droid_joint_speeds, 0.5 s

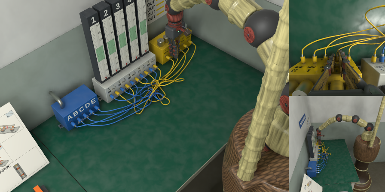R joints -3 65 15 50 -1 50 -21, 802 34 55, -2 -1 -100, -41 91 -1, 12. Torso joints 330. Base. Camera -396 584 1186, 64 -20 -74, -36 -93 -6

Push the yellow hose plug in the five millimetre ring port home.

[0.00, -0.03, 0.02, 0.04, 0.00, -0.03, -0.01, 0.83, 0.000, 0.000, 0.000, 0.000]
